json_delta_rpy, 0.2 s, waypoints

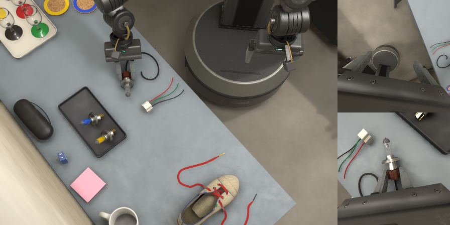R 517 -455 19, 47 10 -88, 21 -98 0, 30. L 526 -37 226, 0 0 -100, 0 -100 0, 110. Camera 1115 -280 1327, -35 -2 -94, -9 100 1

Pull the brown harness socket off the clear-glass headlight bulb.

{"right": {"position": {"x": 0.7, "y": 1.0, "z": 8.2}, "rotation": {"roll": -0.1, "pitch": -0.2, "yaw": 2.7}, "grip": 0.15}, "left": {"position": {"x": 1.4, "y": -9.5, "z": -3.2}, "rotation": {"roll": -3.0, "pitch": 0.2, "yaw": -1.0}, "grip": 0.65}}
